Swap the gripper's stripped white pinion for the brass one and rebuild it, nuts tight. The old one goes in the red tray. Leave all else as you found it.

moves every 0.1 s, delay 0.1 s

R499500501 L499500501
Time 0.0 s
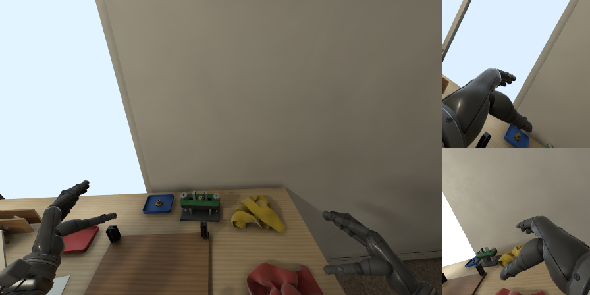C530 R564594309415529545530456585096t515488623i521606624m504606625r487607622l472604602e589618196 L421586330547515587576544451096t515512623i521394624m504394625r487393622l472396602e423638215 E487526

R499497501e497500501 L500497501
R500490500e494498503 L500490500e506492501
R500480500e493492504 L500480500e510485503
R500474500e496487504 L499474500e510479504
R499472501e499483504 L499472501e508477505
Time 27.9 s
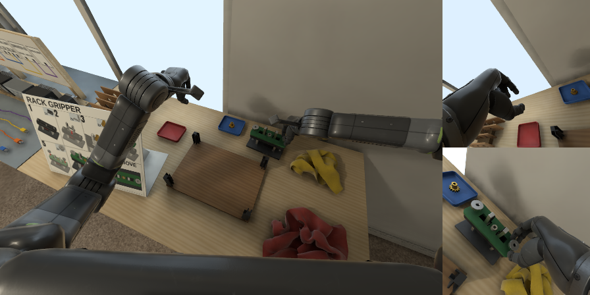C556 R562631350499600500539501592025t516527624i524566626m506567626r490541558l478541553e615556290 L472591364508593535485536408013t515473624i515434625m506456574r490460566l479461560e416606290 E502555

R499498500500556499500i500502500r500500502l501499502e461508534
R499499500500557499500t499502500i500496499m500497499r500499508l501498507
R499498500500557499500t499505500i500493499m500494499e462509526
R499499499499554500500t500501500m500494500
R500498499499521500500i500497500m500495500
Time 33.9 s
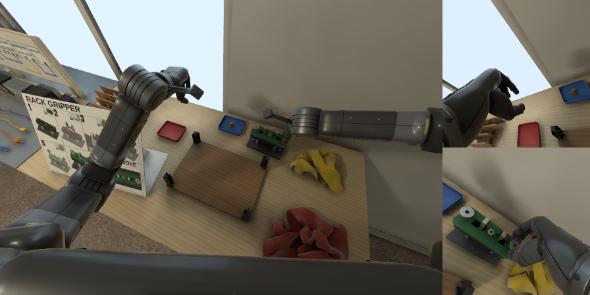C556 R562631350500600500523500597018t516529625i524562626m507563626r490540563l479539557e620552285 L472591364508593535485536408013t515473624i515434625m506456574r490460566l479461560e416606290 E502555

R501499499500454501500t500499500i500501500m500500499
R500499499500488501500t500498500i500501500m500501500e506502492
R500499499500527501500t500497499i500502499m500502499l500500501
R499499499500550500500t500497500m500503500
R499498500501556500500t500498500i499502500
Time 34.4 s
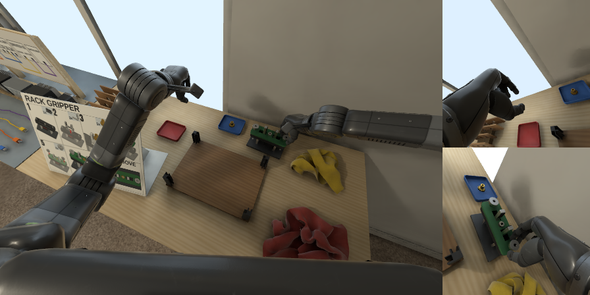C556 R562630350500600499502501600024t516527624i525565626m507566626r490540564l479539558e621553283 L472590364508593535485536408013t515473624i515434625m506456574r490460566l479461560e416605291 E502555

R499499501501557500500i499502500e467512535
R500499500500558500500t500501500
R499498500500557499500i500502500m500501500r500500501e461507534
R499499499499557499500t499503500i500496500m500497500r500501502l500500501
R499498500500557499500t499506500i500494500m500494500e462511526
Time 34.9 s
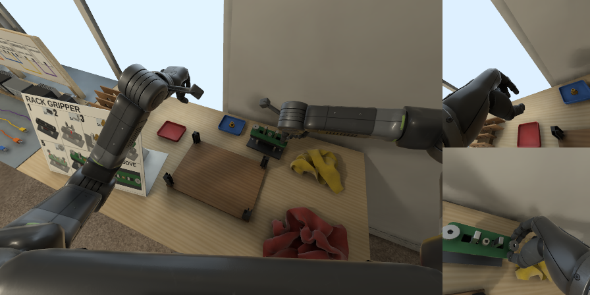C556 R562631350499600500584500554026t516526625i524568626m507567626r490540565l479539558e604559299 L472591364508593535485536408013t515473624i515434625m506456574r490460566l479461560e416606290 E502555

R500499499499555500500i500493500
R500499499499537499500t500501500i500493500m500494500
R500499499499517499500t501504499i500498499m499497498
Rt502509497i499497498m499495497r500500499l501500499
Rt503514496i499496498m499494497r500500497l501500497
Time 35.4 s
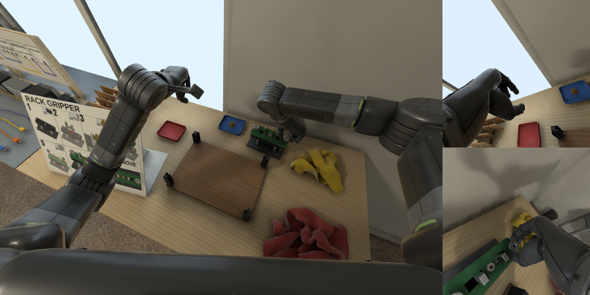C556 R563630350500600500600500494020t514527625i524561626m506563626r490541566l478539559e596563304 L472591364508593535485536408013t515473624i515434625m506456574r490460566l479461560e416606290 E502555

Rt502510498i499497499m500495498
R500499499500490500500i499496499r500500497
R500498499500470500500r500500497l501501497
R500498499501453501500e526485486
R500499499500445501500t500509498r500500497
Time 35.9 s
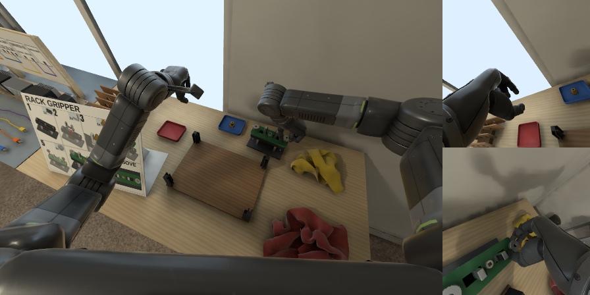C556 R563630350500600500598500520019t516529625i524562626m506562626r490540562l479539555e601561301 L472591364508593535485536408013t515473624i515434625m506456574r490460566l479461560e416606290 E502555

R500499499500445500500t500510497r500501497l500500498e533483477
R500499499500444500500t500511497i499494498m500494498l500500498
R500498499500444500500t500513496r500501497
R500499499500444500500l500501499e533488466
R500499498501445501500t500507498i499497499m500497498r500500499
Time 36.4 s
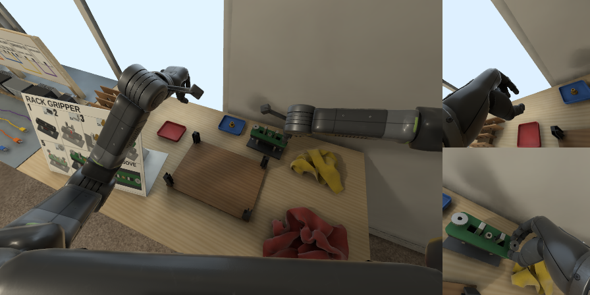C556 R562630350501600499538501592018t516529624i524562625m507562626r490541558l479540552e618554287 L472591364508593535485536408013t515473624i515434625m506456574r490460566l479461560e416606290 E502555

R500499498500447501500t500501500i500499500m500499500r500500501l500500501
R500499499500459501500t500499500i500501500m500501500e511481486
R500498499500492501500t500497500i500501500m500501500
R499499499500524501500t500497500i500501500m500502500e494500509
R498499499500542500500t500497500i500502500m500502500
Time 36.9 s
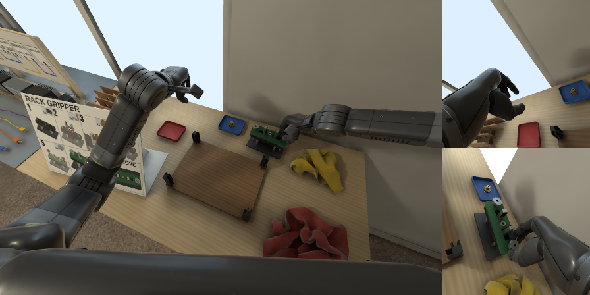C556 R562630350500600499484501599023t516527624i524565626m507565626r490541558l479540553e622549282 L472591364508593535485536408013t515473624i515434625m506456574r490460566l479461560e416605290 E502555

R499499500501550500500t500498500m500502499
R500499500501555500500t500499500e471511532
R500499500500556499500
R499498500499556499500i500501499r500499503l500500502
R499499499499556499500t499501500r500498503l500500503e462513530
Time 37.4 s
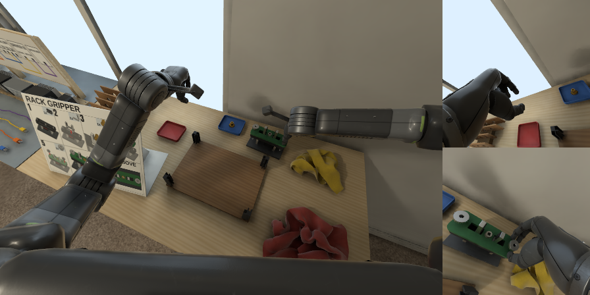C556 R563630350499600500567500574027t516525624i524566626m507567625r490541558l479540553e609555296 L472591364508593535485536408013t515473624i515434625m506456574r490460566l479461560e416606290 E502555

R499498499500557499500t499506500i500494500m500495500r500499507l500499506
R499498500500557499500i500496500
R499499499t500505500i499495500
R500499499499492500500t501499500i499494500m499500500e502497499
R500499498500459500500t501502499i499499499m499498499
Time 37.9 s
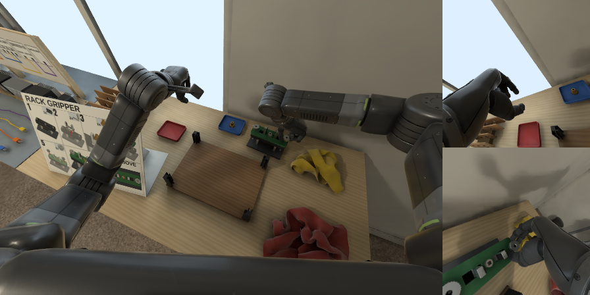C556 R563630350500600500600500507020t514529625i524563625m507564626r490540566l478539559e598560303 L472591364508593535486536408013t515473624i515434625m506456574r490460566l479461560e416606290 E502555

R500499498500446500500t500507498i500497499m500496499r500500499l501500499e532484480
R500499498500444500500t500513497i499496498m500495498r500500497l501500497
R500499499500443500500t499513496i499494498m500495498e536485471
R500499499500444500500t500512497i499493498r500500497
R500499499500443500500r500500497l501500498e533487466
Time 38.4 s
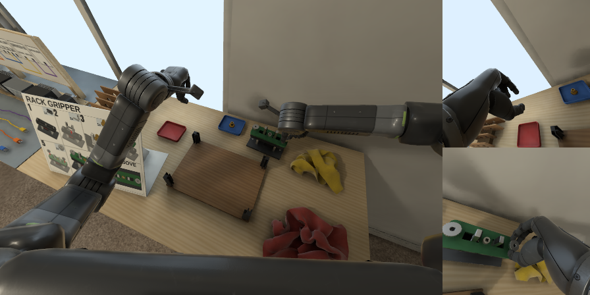C556 R562630350500600500554500584018t515530624i524563625m506562625r490540563l479539557e615553291 L472591364508593535485536408013t515473624i515434625m506456574r490460566l479461560e416606290 E502555

R500499499500444501500t500506499i500496499m500498499r500500499l500500499
R500499499500447501500t501500500i499500500m501500500r500500501l500500501
R500499499500464501500t500499500i500501500m500501500
R500499499501503500500t500498500i500502500m500501500
R499499499500537500500t500498500i500502500m500502500
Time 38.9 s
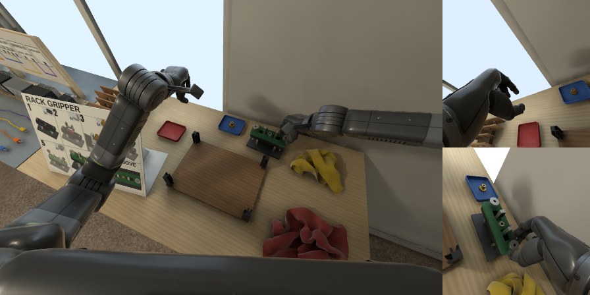C556 R562630350500600500479501598021t516529624i524565626m506564625r491540563l479539557e623549281 L472591364508593535485536408013t515473624i515434625m506456574r490460566l479461560e416606290 E502555

R498498499501553500500t500498500m500502500
R498498500501556500500
R499498500501557500500e468514533
R499499500500557500500e463511534
R499499500500557499500i500501500m500501500r500500501l500500501e462506532
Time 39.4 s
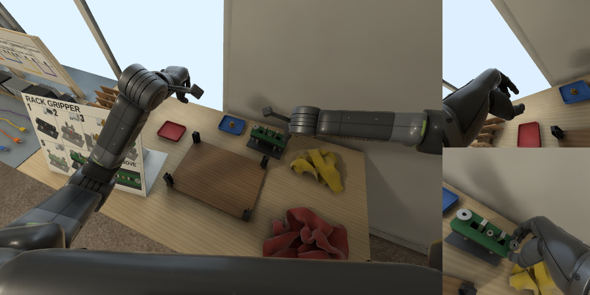C556 R562630350499600500564500577025t515527624i524567626m506566625r491540563l479539557e610557295 L472591364508593535485536408013t515473624i515434625m506456574r490460566l479461560e416606290 E502555

R499499500500557499500t500505500i500494500m500496500r500500503l500500503
R499498500500557499500
R500498499499549500500t499505500i500493499e471513516
R500498498499528500500t500502499i500498499m500499500
R500499498500510500500t502507498i499496498m500498499r500501499l500500499
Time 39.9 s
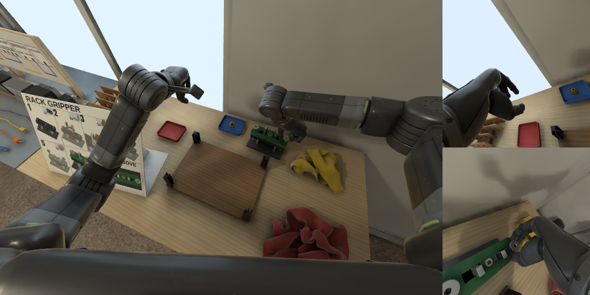C556 R563630350499600500600501497020t514529625i524563626m506564626r491540566l479539560e596562304 L472591364508593535486536408013t515473624i515434625m506456574r490460566l479461560e416606290 E502555

Rt503511497i499495498m500496498r500500497l500500497
Rt503513497i499493498m500495498l501500497
R500498499500498499500r500500497
R500498500500482500500t502508498i499495499m500498499r500500497l501501497
R500498500500462500500
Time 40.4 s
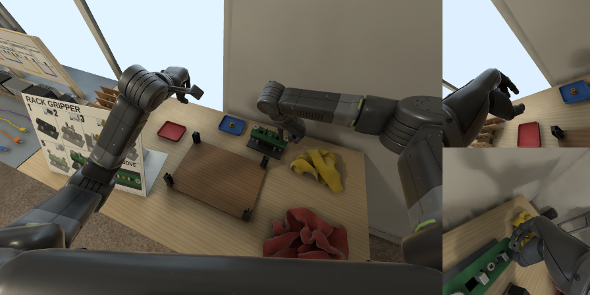C556 R562631350500600500600500497018t515530624i525563625m507563625r491540563l479539557e597562304 L472591364508593535485536408013t515473624i515434625m506456574r490460566l479461560e416606290 E502555

R500498499500448500500r499500497e529485484
R500498499500445500500t502509498i499494498r499500497l500500498
R500499499500445500500t502510497i498493498m500497499l500500498e534484475
R500498499500444500500t501511497r500501498l500500498
R500498499500444500500t501512497i499492498m500496499r500501498l500501498
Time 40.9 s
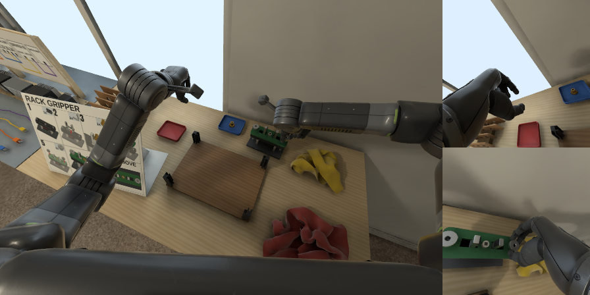C556 R562630350500600500565500576018t516530624i524563626m506562625r490540558l479540553e612554293 L472591364508593535485536408013t515473624i515434625m506456574r490460566l479461560e416606290 E502555

R500499499500444501500t501510497i499493498m500497499r500501499e533488465
R500499499500446501500t500504499i500497499m500499499l501500500
R499499498500448501500t500499500i499500500m500501500r500499501l500499501e517483478
R499498499500471501500i500501500m500501500e506486491
R499498499501506501500t500498500i500501500m500502500e498495503
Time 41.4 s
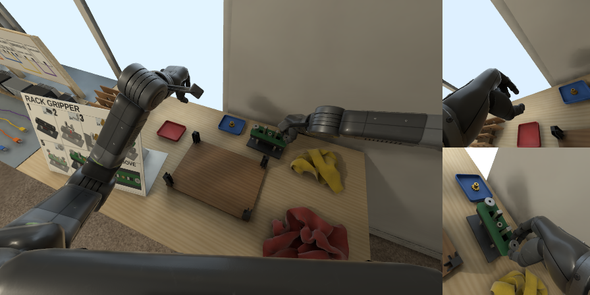C556 R562630350501600500478500597020t516529624i524565626m506564625r490540558l479540552e623548281 L472591364508593535485536408013t515473624i515434625m506456574r490460566l479461560e416605290 E502555

R499499499500533500500t500497500i500502500m500502500
R499499499500547500500m500502500
R499498500500553500500t500499500e474510530
R499499500500556500500i500501500m500501500r500500502l501500502
R499499500500557499500m500501500l500500503e465510534
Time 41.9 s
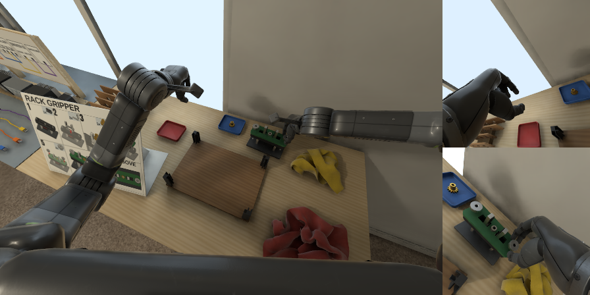C556 R562630350499600500540501592025t516526624i524567626m506566625r490540558l478540553e614552291 L472591364508593535485536408013t515473624i515434625m506456574r490460566l479461560e416606290 E502555

R499500499500558499500t499500500r500501504l500500503
R499499499500558499500t499502500i500495499m500498500r500500506l500499505e463513528
R500499499499557499500t499505500i500493499m500496500
R500498498499552499500r500500504
R499499498499518500500t501500500i500495500m500496500
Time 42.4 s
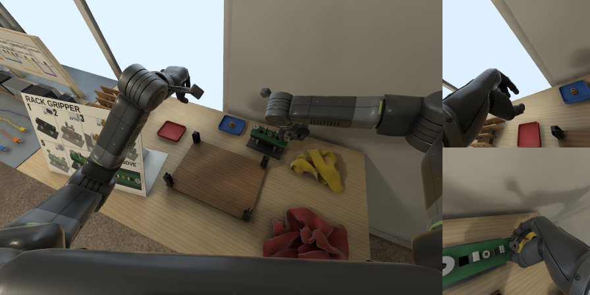C556 R563630350500600500598500518021t514528625i524563625m506564625r490540565l478539559e598559304 L472591364508593535486536408013t515473624i515434625m506456574r490460566l479461560e416606290 E502555

R499499498500476500500t502502499i499499500m499500500e513491493
R500499498500450500500t502507498i499497499m500498499r500500499
R500499498500445500500t501512497i499495498m500497498r500500497l501501497
R500499499500445500500t500512497i499493498m500495498e533486475
R500499499500445500500t499510498r500500497
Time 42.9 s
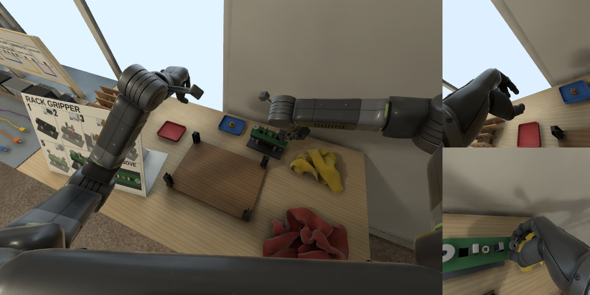C556 R562630350500600500577500564018t516530624i524563626m506563625r490540564l479539558e609554296 L472591364508593535485536408013t515473624i515434625m506456574r490460566l479461560e416606290 E502555

R500498499500444500500r500500497l501500498e534488467
R500498499500444500500t499508498i499495498m500496499l500500498
R500499499500445500500t500503499i500498499m500499499r500500501l500500499e525489470
R500499498500448501500t500499500i500501500m500501500l500500501
R500499499501478501500t500498500i500501500m500501500
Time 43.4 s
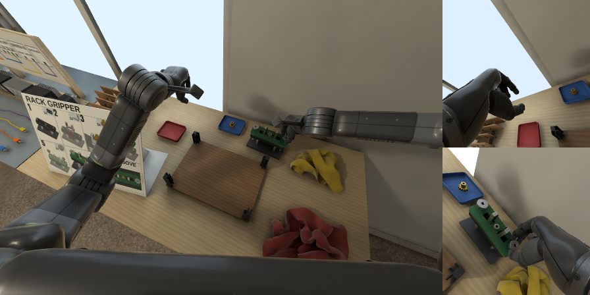C556 R562631350501600499492501600019t515530624i524563625m506564625r490540562l479540555e622548282 L472591364508593535485536408013t515473624i515434625m506456574r490460566l479461560e416606290 E502555

R500499499501520501500t500498500i500501500m500501500
R499499500500547500500t500498500i500501500m500502500
R499498500500556500500
R499498500501556500500i499501500m500501500
R500499500501556500500i499502500r500500501l500500501e467512533
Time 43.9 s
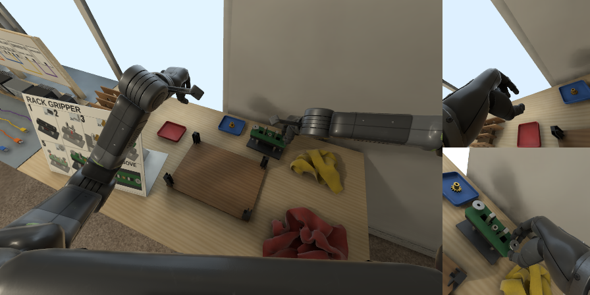C556 R562630350499600500537501593024t515527624i525565626m506567625r490540563l479540556e616555290 L472591364508593535485536408013t515473624i515434625m506456574r490460566l479461560e416606290 E502555

R500500500500557499500r500500502l500500502e461507535
R499499500499557499500t500501500i500498499r500500503l500499503
R499497500499557499500t499500500i500494499m500496500e462511526
R500499499499556500500i500494500
R499499499500541500500m501496500
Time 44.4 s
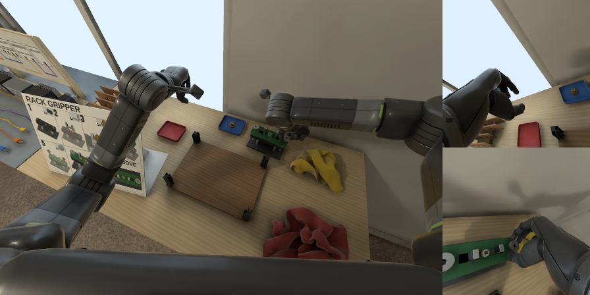C556 R563630350500600501598500521022t515527624i524563625m506565625r490540566l479539559e598560303 L472591364508593535486536408013t515473624i515434625m506456574r490460566l479461560e416606290 E502555

R499500498499519500500t500501500i500501500m501500500
Rt501505499i499499499m500499499r500500499
R499499498500500500500t501510498i499496498m499496498r500500497l500501498
Rt501508498i499496499m499497499l501500497
Ri499495499m500497499r500500497l501501497
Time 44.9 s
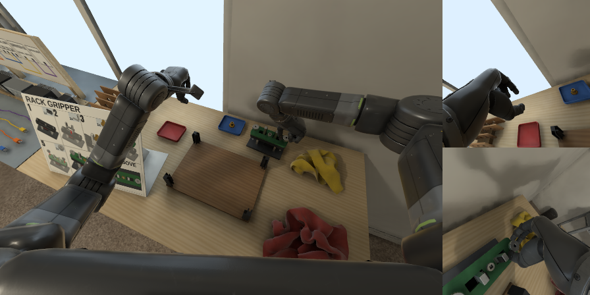C556 R562630350500600500600500494019t515529624i524564625m506563625r490540565l479539558e595562304 L472591364508593535485536408013t515473624i515434625m506456574r490460566l479461560e416606290 E502555

R500498499500494500500r500500497l501501497
R500498499500474500500t500506499r500500497e512489495
R500499499500455500500r500500497l500500498
R500498499500446500500r500500497l500500498
R500499499500444500500e535485476
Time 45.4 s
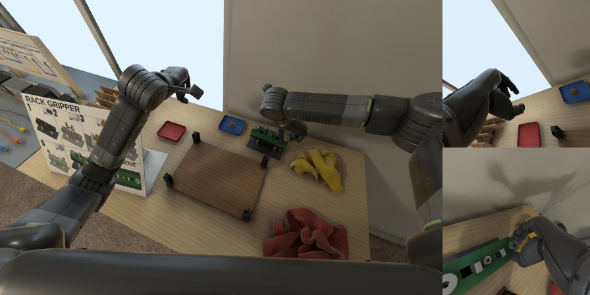C556 R562630350500600500594500535019t515529624i524564626m506563625r491540560l479540554e604558300 L472591364508593535485536408013t515473624i515434625m506456574r490460566l479461560e416606290 E502555

R500499499500445500500t500508498i499494498m500497499r499501498l500501498
R500499499500444500500t500509498r499501498e535486469
R500499499500445500500t500510497i499493498m500496499
R500498499500445501500t500506498i500496499m500498499
R500499499500447501500t500501500i500499500m500499500r500500501e523488472
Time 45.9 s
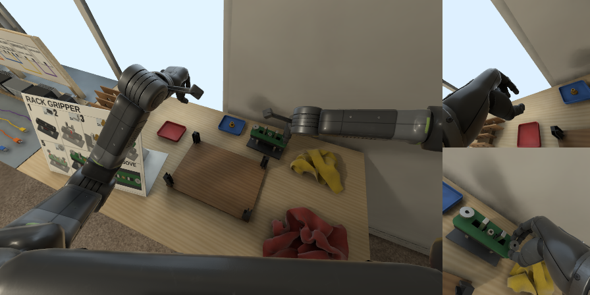C556 R562630350501600499523501597018t515530624i523563625m506563625r490541557l479541552e620551285 L472591364508593535485536408013t515473624i515434625m506456574r490460566l479461560e416606290 E502555

R500499499500455501500t500499500i500501500m500501500l500500501
R500499499501489501500t500498500i500501500m500502500e506504491
R499499499501527501500t500498500i500502500m500502500
R499499499500550500500t500498500m500502500
R499499500500556500500e476513530
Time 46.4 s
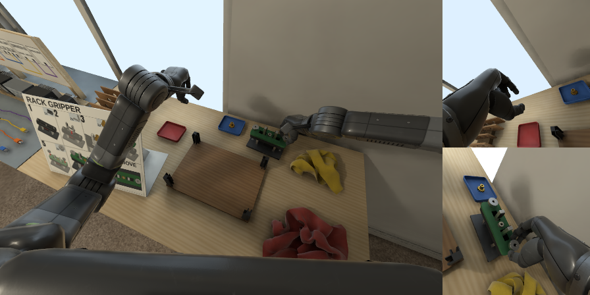C556 R562631350500600500503500600023t515528624i524566626m506565625r490541558l478541553e621554284 L472591365508593535485536408013t515473624i515434625m506456574r490460566l479461560e416606290 E502555

R499498501501557500500
R499498501501557499500e463511536
R499498500500557499500i500501500r500500502l500499501e461507534
R500499499499558499500t500502500i500497499m500499500r500500508l501498507
R500498499499557499500t500505500i500494499m500496500e463512525
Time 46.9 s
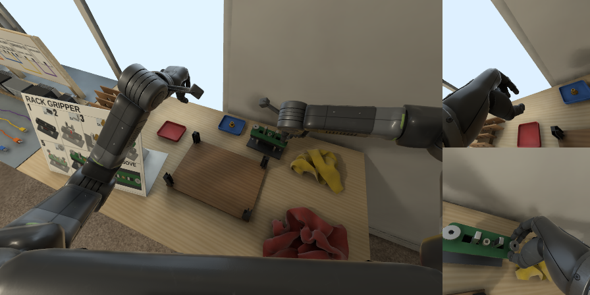C556 R562630350499600500584500554025t515527624i524567626m506566625r490540560l478540554e604559299 L472591364508593535485536408013t515473624i515434625m506456574r490460566l479461560e416606290 E502555

R499499499499552499500i500494500r500500505
R499498499500517499500t500499500i500501500m500496500
R500498499500477500500t501502500i499500500m501500500e513491493
R501499498500451500500t502506499i499497499m500497499r500500499l500500499
R500498499500445500500t501511497i499494498m500496498r500500497l500500497
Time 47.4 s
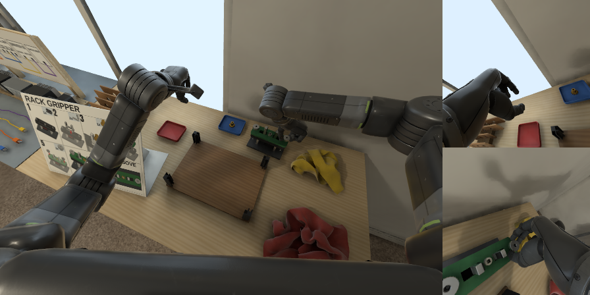C556 R563630350500600500596500530021t515528624i524565625m506563625r490540566l479539560e603559300 L472591364508593535485536408013t515473624i515434625m506456574r490460566l479461560e416606290 E502555

R500499499500444500500t501512497m500494498l501500497e534487474
R500499499500444500500t499511497i499494499r500500497
R500499499501444500500i499494499m500494498r500500497l501501497e535487466
R500499499501445501500t499509498i499495499m500495498r500500498l500500498
R500499499500446501500t500503499i500498499m500498499r500500501l500499500
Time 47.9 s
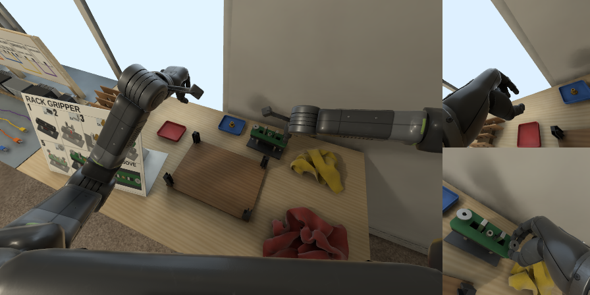C556 R562630350501600500529500596018t515530624i524563625m506563625r490540562l479539556e619553285 L472591364508593535485536408013t515473624i515434625m506456574r490460566l479461560e416606290 E502555

R500499498500449501500t501500500i500501499m500501500l500500502e516483479
R500499499500475501500t501498500i500501500m500501500l500500502e505484493
R499498499501509501500t500498500i500502500m500502500
R499499499500534500500t500498500e490505514
R499499499500547500500
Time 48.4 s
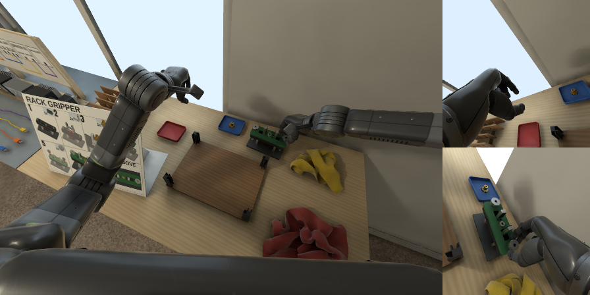C556 R562630350500600500491500600023t516528624i524566625m506566625r490540563l479539557e622550283 L472591364508593535485536408013t515473624i515434625m506456574r490460566l479461560e416606290 E502555

R499498500500553500500t500499500
R499498501500555500500m500501500e469510533
R499499500500557499500t499499500r500500502l500500501
R499499500500557499500m500501500l500500502e462511532
R499499499499557499500t499503500i500498500m500497500r500500502l500500502
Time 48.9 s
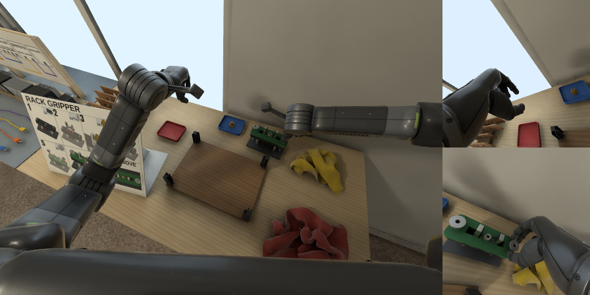C556 R562630350499600500574500567025t516527624i524566625m506567625r490540564l479539558e607555298 L472591364508593535485536408013t515473624i515434625m506456574r490460566l479461560e416606290 E502555

R500498500499556499500t499505500i500496500m500495500
R499499499499553499500t500505500i500496500m500495500r500500501e467514519
R499499498499534499500t500499500i500495500m500499500
R499499499500514500500t501503499i499499500m500498499
Rt502507498i499497499m500496498r500500499l500500499
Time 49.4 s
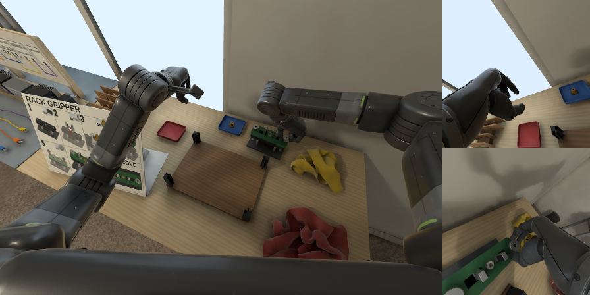C556 R562630350500600500600500495021t514528625i525563626m506564626r490540566l479539559e595560305 L472591364508593535486536408013t515473624i515434625m506456574r490460566l479461560e416606290 E502555

R500499498500500500500t502512497i498496498m500494497r500500497l501500497
Rt501508498m500495498
R500499499500488500500t501508498i499496499r500500497
R500498499500468500500t501509498i499495499r500500497l501501497
R500498499500452500500e527486485
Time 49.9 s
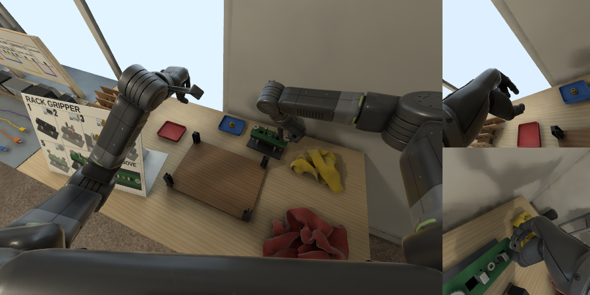C556 R562630350500600500600500505019t515530624i524564625m507563625r490540563l479539556e598559303 L472591364508593535486536408013t515473624i515434625m506456574r490460566l479461560e416606290 E502555

R500499499500445500500t500509498r500500497
R500499499500444500500t499510497i499494498m500495498r500500497l500500498e536483475
R500498499500445500500t499511497l500500498
R500499499500444500500r500501497
R500499499500444501500l500501499e534488465
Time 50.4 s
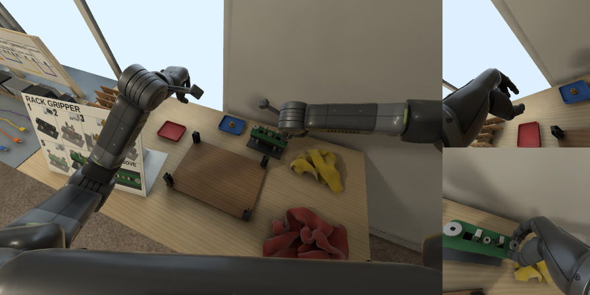C556 R562630350500600499554500584018t515530624i524563625m506563625r490540558l479540553e615552291 L472591364508593535485536408013t515473624i515434625m506456574r490460566l479461560e416606290 E502555

R501498498500445501500t500505499i500497499m500498499r500500499
R500499498500448501500t501500500i500500501m500500501r500499501l500500501
R500499499501464501500t500499500i500501500m500501500
R500499499501502501500t500498500i499501500m500501500
R499499499500537500500t499497500i500502499m500502499
